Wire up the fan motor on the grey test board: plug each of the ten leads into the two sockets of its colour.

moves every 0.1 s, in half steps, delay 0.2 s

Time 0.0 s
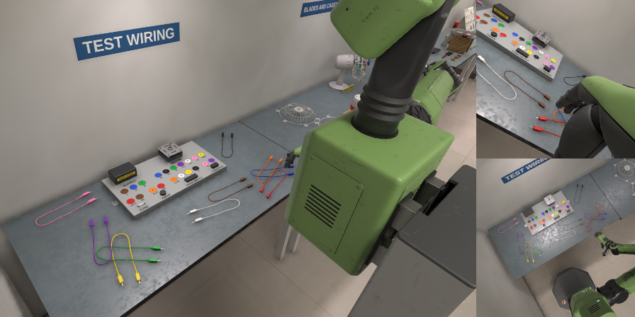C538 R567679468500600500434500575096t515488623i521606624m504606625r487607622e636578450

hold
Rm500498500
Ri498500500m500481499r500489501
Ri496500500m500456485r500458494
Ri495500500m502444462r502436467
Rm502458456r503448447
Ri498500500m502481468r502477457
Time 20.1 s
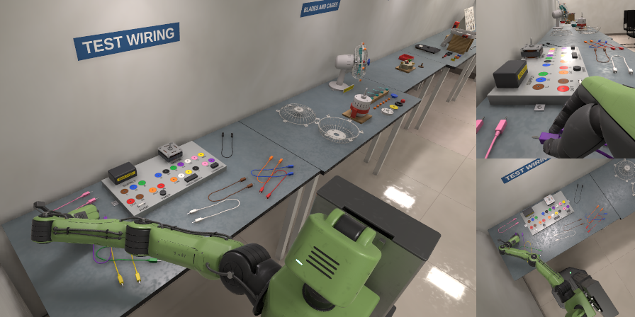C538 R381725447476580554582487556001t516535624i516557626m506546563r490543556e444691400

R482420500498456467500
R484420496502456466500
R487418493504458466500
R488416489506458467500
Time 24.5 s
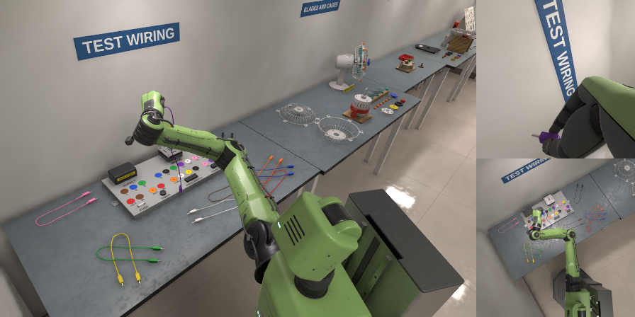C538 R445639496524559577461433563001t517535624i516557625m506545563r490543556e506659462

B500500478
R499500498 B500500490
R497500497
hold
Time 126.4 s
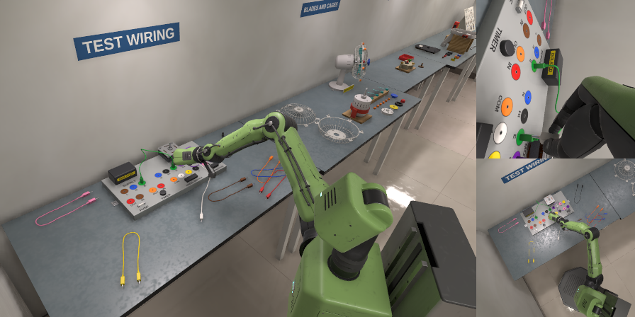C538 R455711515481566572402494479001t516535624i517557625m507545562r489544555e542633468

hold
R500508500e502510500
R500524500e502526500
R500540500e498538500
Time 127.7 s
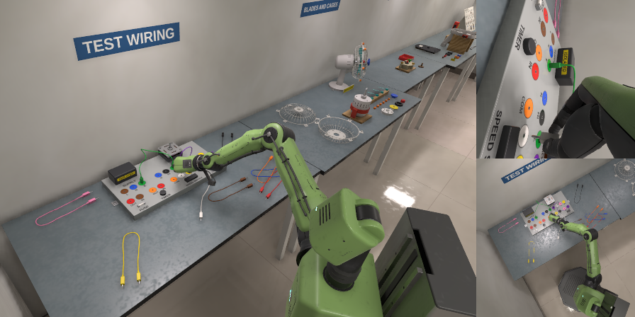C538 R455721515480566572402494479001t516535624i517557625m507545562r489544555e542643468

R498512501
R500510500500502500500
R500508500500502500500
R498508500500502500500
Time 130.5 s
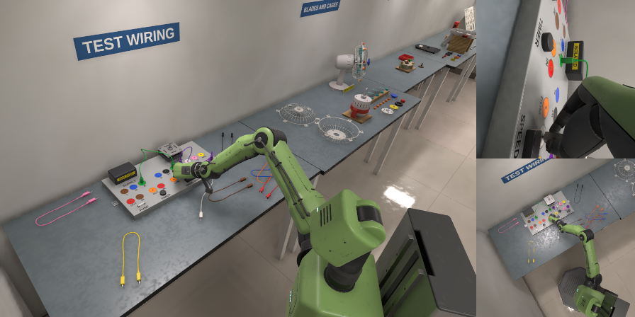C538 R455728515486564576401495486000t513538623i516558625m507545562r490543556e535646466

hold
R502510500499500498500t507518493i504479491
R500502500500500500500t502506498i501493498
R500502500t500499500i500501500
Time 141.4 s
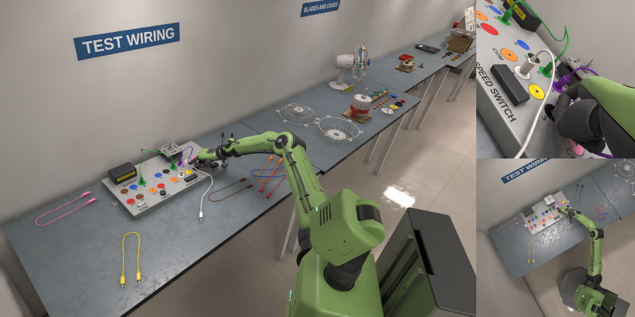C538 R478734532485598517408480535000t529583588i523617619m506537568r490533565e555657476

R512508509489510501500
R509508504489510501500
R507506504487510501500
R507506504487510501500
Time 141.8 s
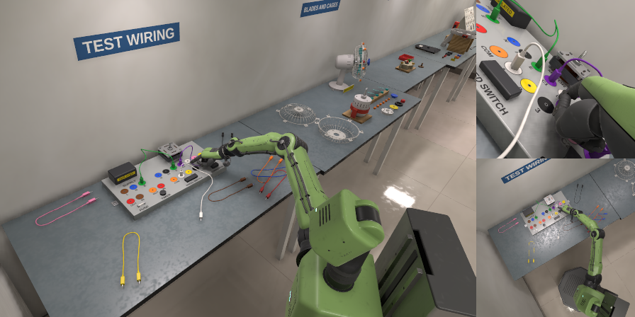C538 R480735534483598512411479541000t529583588i524618619m506537568r490533565e557659476

R506506501487510501500
R505506503488508499500
R510504511493502494500
R515500516497496489500
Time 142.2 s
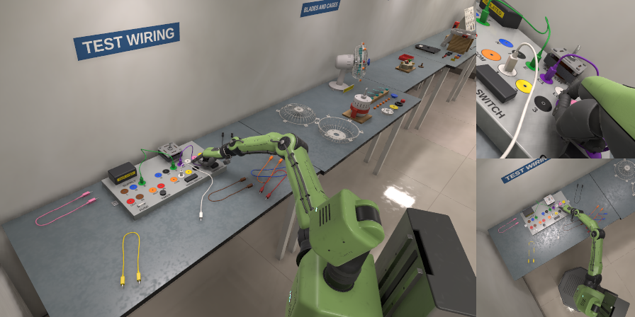C538 R481735534481598506414480548000t529583588i524618619m506537568r490533565e557659477

R512496509496496493500
R505492497492496500500
R499482485488494505500
R497468479485492509500
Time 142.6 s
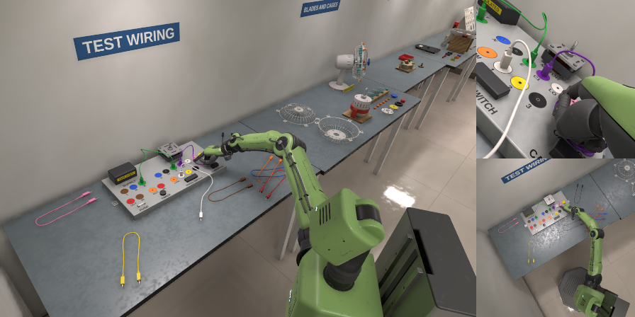C538 R483734536484599502413485547000t529583588i523617619m506537568r490533565e556659476

R501454478482488514500
R507446479481486518500
R507446487487490517500
R503450497495494513500
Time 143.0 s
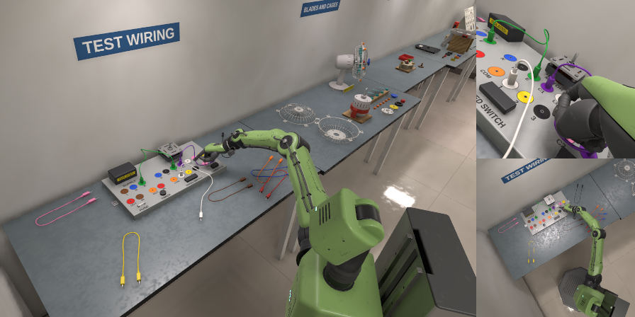C538 R483727532478597491411484543000t529583588i522614621m506537568r490533565e560658477

R502472499
R500492500500498502500
hold
hold
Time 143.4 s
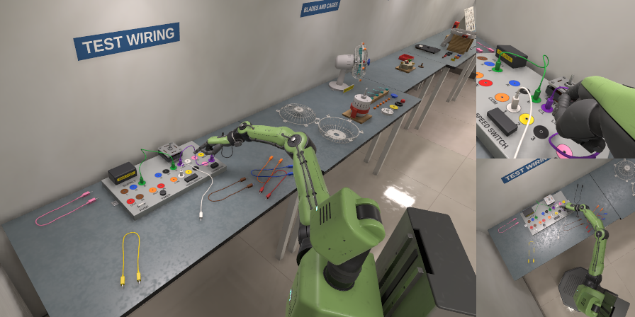C538 R483717530469594484411477539000t529583588i522614621m506537568r490533565e565658477

hold
hold
Rt491463531i493484505m501506506r500507501
Rt486443537i493480505
hold
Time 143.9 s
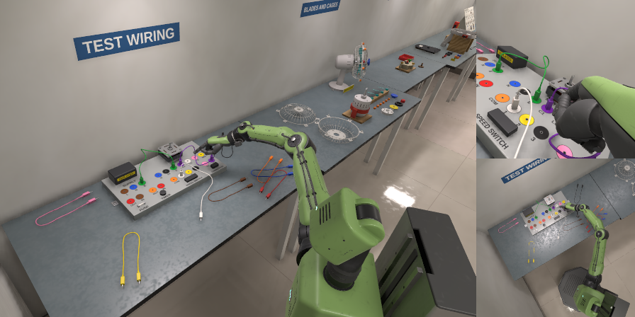C538 R483717530469594484411477539000t529583589i521614621m506537569r490533565e565658477

Ri499487500
Rt497488502i500489500
Rt499486500i500490500
Ri500488500
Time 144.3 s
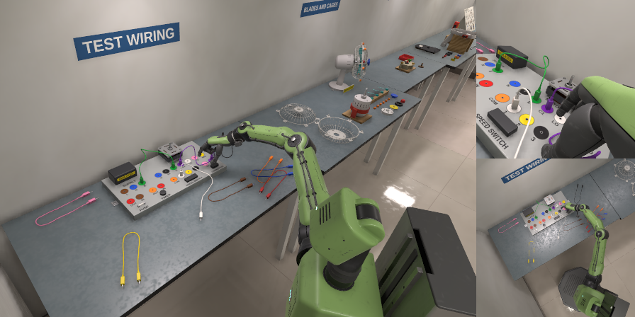C538 R483717530469594484411477539024t516528625i515590626m507543574r490540566e565658477

Rt500498500i500489500
Rt500508500i500489500
Rt500501500i500497500
Rt500509498i501491498m500500499r500500498
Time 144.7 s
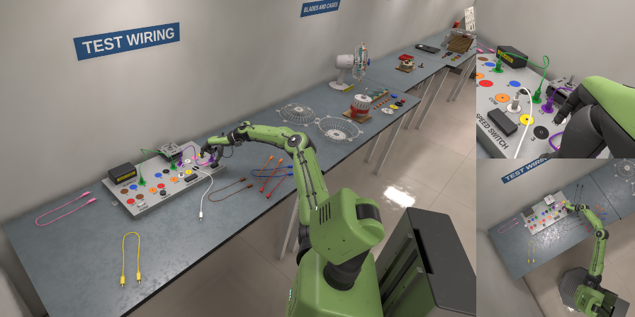C538 R483717530469594484411477539026t515519625i515576626m507543574r490540566e565658477

Rt500503500i500495500m499500500r500500499
Rt500507499i500493499m500500499
Rt501515496i501486497m500500497r500500498
Rt500503499i500497499m500501500r500500501
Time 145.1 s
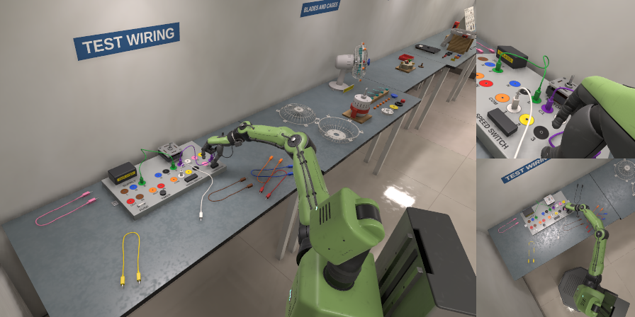C538 R483717530469594484411477539015t515526624i515569625m506543574r490540565e565658477

R500490498498498500500t501509498i501491498m500500499r500500499
R499472496496494501500t499491502i499507502m500500502r500500502
R500448490491490504500r500500501
R501426478488484507500
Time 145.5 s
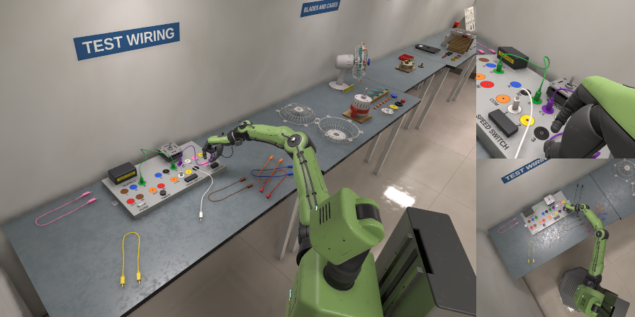C538 R483716530469594483410478538002t516535622i516560623m506543573r490540565e565658477

R506420460485478509500
R509426440481470510500
R511440420477466511500
R513458406475460508500
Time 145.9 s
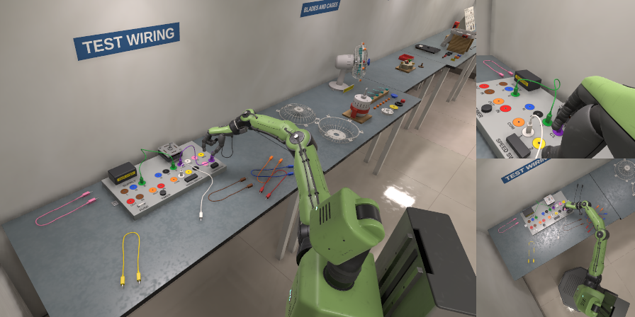C538 R484700523468590469407476528013t515527624i515567625m506543574r490540566e565654476

R515476405478460505500
R514486409481462503500
R512490418483466502500
R511496431487472501500
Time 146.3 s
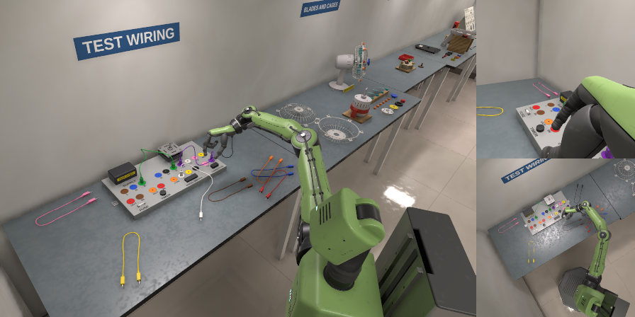C538 R487692502475581447404473505014t515526624i515567625m506543574r490540566e569653476

R508500452492482500500
R505500479
R503500497498498500500e500504500
Re500510498
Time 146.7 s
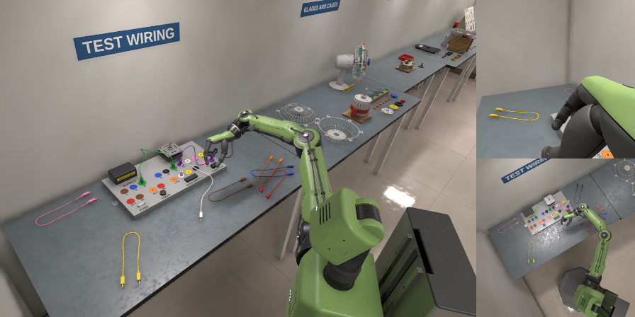C538 R489691489485576437404473490014t515526624i515567625m506543574r490540566e571653476

R498500500
R498496500
hold
B500500501
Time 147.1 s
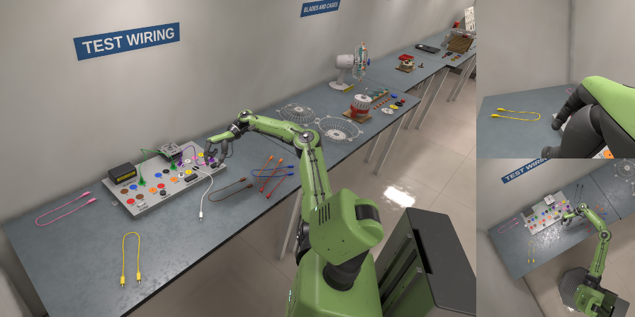C538 R489691489485576437404473490014t515526624i515567625m506543574r490540566e571654476

B503500510
B507500525
R495500497 B509500534
B508500530
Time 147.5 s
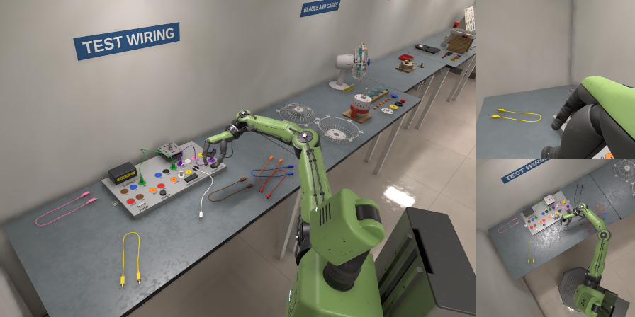C538 R486690488486576436405472488014t515526624i515567625m506543574r490540566e569654476

B504500515
R505498503
hold
hold
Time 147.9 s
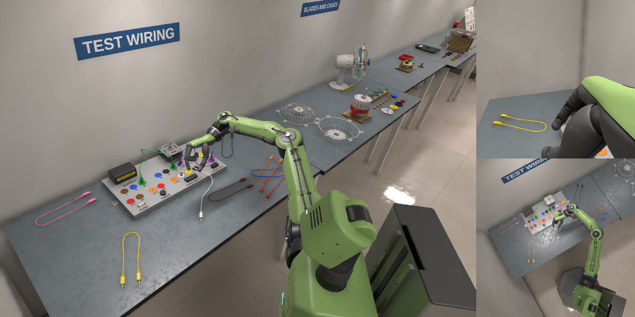C538 R473691481491576436406473481014t515526624i515567625m506543574r490540566e556654476

hold
hold
hold
R508524500497500497500
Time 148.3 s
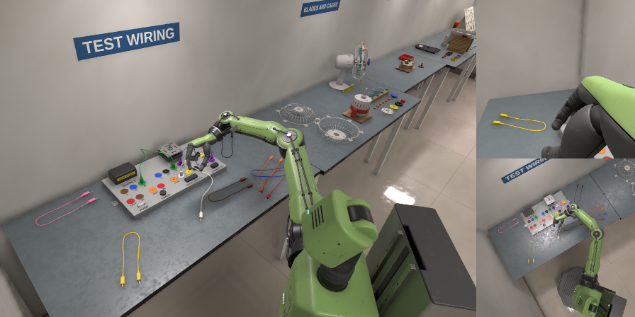C538 R474691482491576436406473481014t515526624i515567625m506543574r490540566e556654476

R514552501496498493500
R521580499492500490500
R524596494491502487500
R522598493491506485500
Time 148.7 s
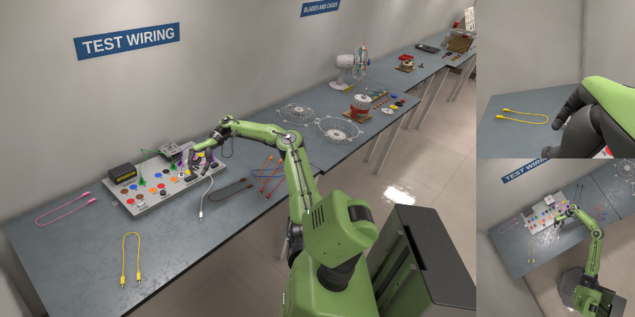C538 R476698482494575434405476481014t515526624i515567625m506543574r490540566e556656476

R515588498496510484500
R503572503501514486500
R492554506506516485500
R492530506504510491500
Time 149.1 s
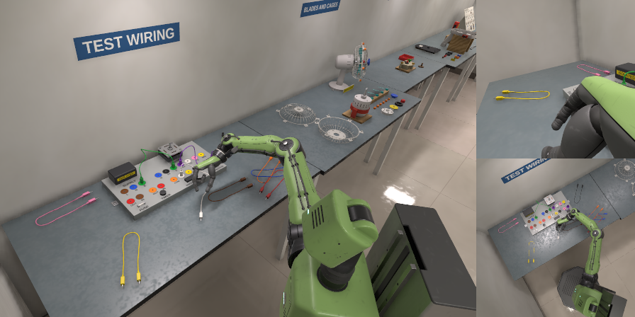C538 R480719481498571430402485488014t515526624i515567625m506543574r490540566e558665478

R495510503503504497500
hold
hold
R500498500
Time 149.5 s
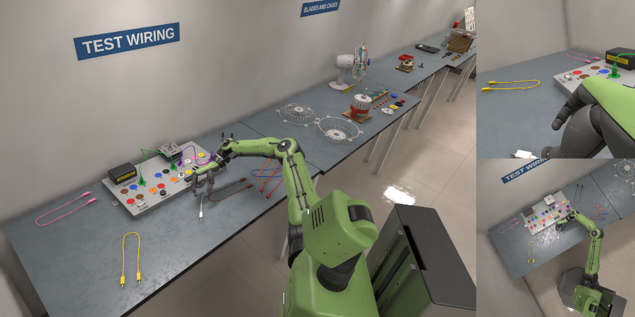C538 R479724482497573432401491494014t515526624i515567625m506543574r490540566e557665478

hold
R500504492499500498500
R500512475495498495500
R502522459494494492500
R504532450494494490500
R504538451496496491500
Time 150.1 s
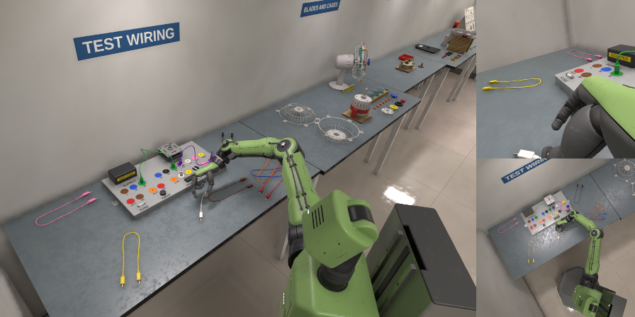C538 R479726479499572431400493494014t515526624i515567625m506543574r490540566e556665478

R503540464500500494500
R502534476501502496500
R503528486
R502518492502502500500
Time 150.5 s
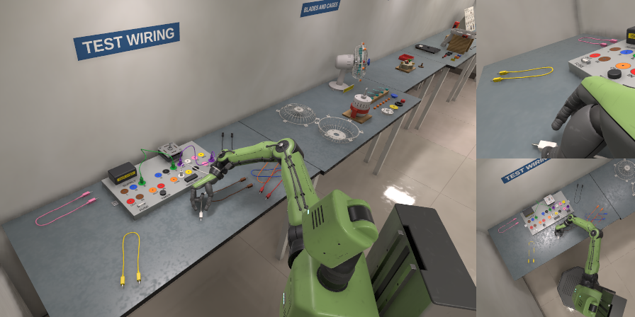C538 R480733470506570429400499491014t515526624i515567625m506543574r490540566e556666478

hold
hold
Rt500503500i500497500
Rt500504500i500496500
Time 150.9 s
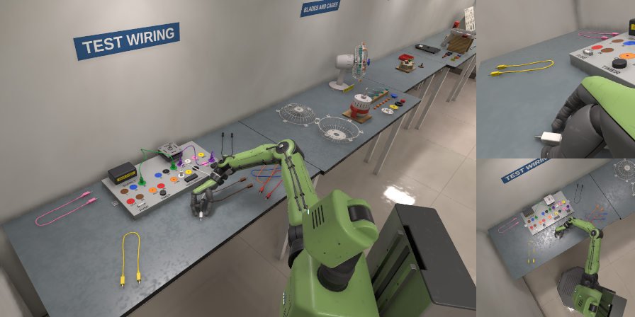C538 R481737468505570429400500492014t515526624i515567625m506543574r490540566e556667478

hold
Rt499504500i500496500
Rt499504500i500496500
Ri500496500
Rt499504500i500496500
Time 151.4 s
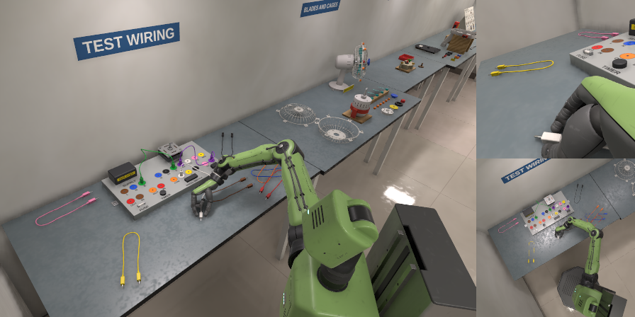C538 R481737468505570429400500492008t516530624i515562625m506543574r490540566e556667478

Rt499504500i500496500
Rt499505500i501495500
Rt499505500
Rt500506498i501494498
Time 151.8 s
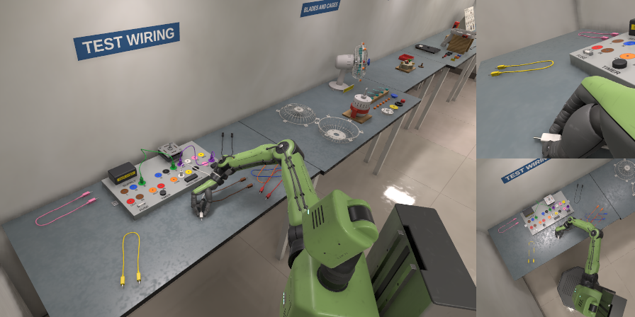C538 R481737468505570429400500492003t516532625i516558626m506543574r490540566e556667478

Rt501516494i503485494m500500498r500500498
Rt501524490i504477489m500500497r500500497
Rt500516494i502485494m500500497
Rt500512496i501489495m500500497r500500497
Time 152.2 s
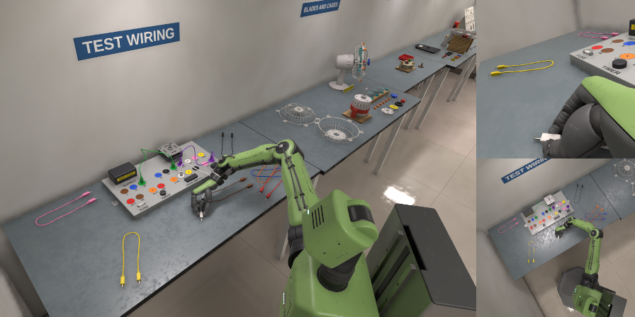C538 R480737468505570429400500492000t516534624i517556625m506543573r490540565e556667478

Rm500500497r500500497
Rm500500497
Ri502488496m500500497r500500497
hold
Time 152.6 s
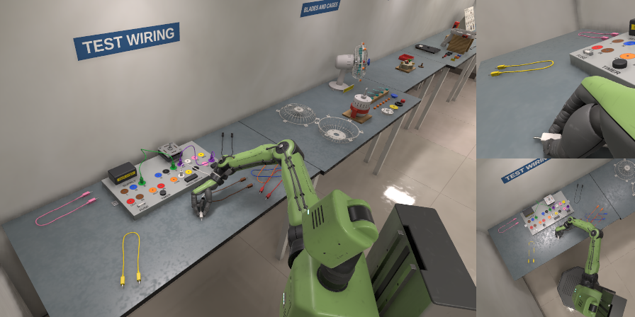C538 R480737467505570429400500492000t516535624i516557625m506544569r490540561e556667478

Rm500500497r500501497
hold
Rt501511496m500500497r500501498
hold
hold
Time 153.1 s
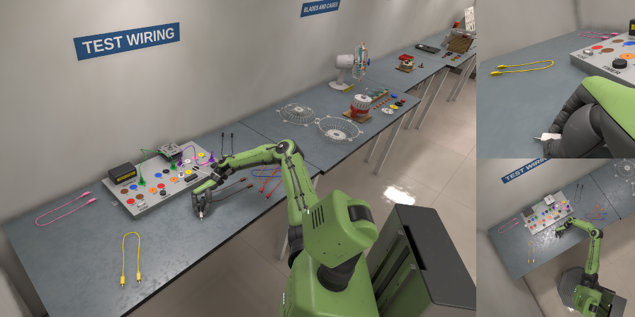C538 R481737468505570429400500492000t516535624i517557625m507544565r490541557e556667478

Rm500501499r500501499
R500494500500498500500
R498474501499492504500
R497448505498486510500
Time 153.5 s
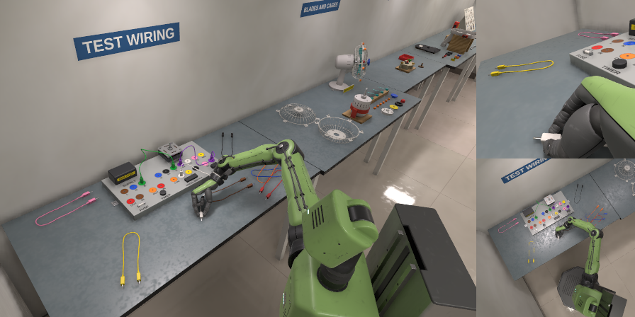C538 R481737468505570429400500492001t516535624i517556625m507544563r490542556e556667478

R491422520505482522500
R486408540516480535500
R483414560527484540500t502513496i502487495r500501500
R482426572535490542500t502516495i502484494
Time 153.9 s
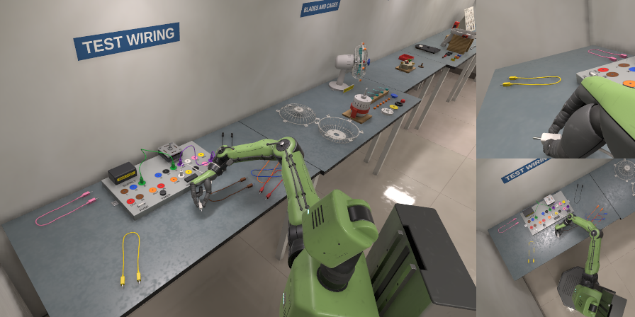C538 R479724471504573432403488481001t516534624i517556625m507545563r490542556e556664478

R480440580539496541500t503519493i503482492
R479450583544500538500t503521492i504479491
R477458583547504534500t502518493i503482492
R478462581548506530500t501511497i501489496m500501499
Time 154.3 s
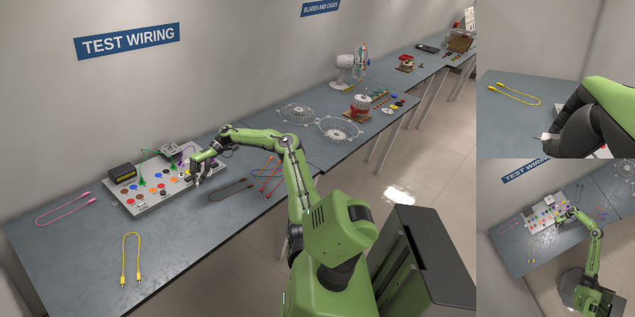C538 R474710489483587454412466468001t516535624i517556625m507545563r490543556e556660477

R479468577548506524500
R480476571547506520500
R483484560541506516500t501512496
R488490547533504510500
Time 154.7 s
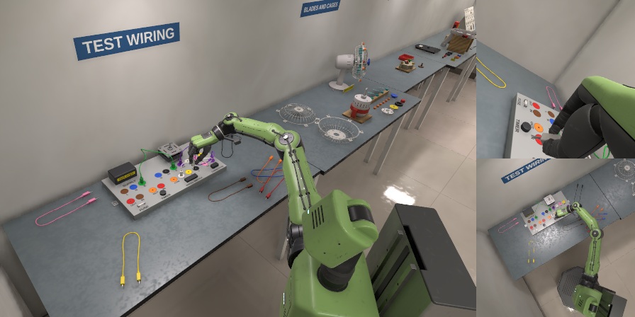C538 R469702507463592488418461457002t516534624i516556625m507546562r490543556e555657476

R493494527517504504500
R496498507506502501500
hold
hold
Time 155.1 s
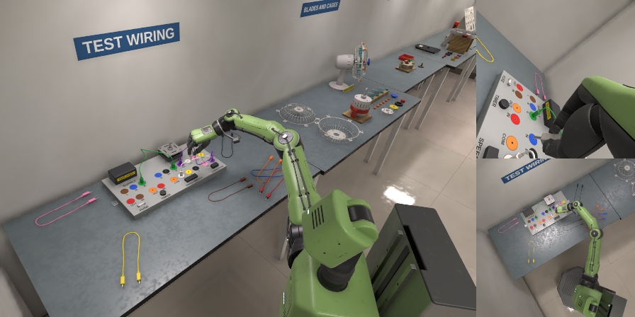C538 R466700517457590507419465453002t516534624i516556625m507546562r490543556e554655476

hold
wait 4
B504500503
B517500510
B532501518
